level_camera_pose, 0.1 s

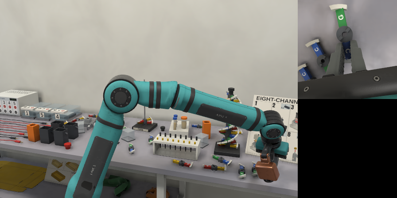R 506 535 1003, 30 88 37, 79 -1 -62, 13. Base. Camera 590, 0 25 97, 100 1 0
R626634501530588537579499438013 B500500500

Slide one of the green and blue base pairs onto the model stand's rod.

R625617506535586538581493442000
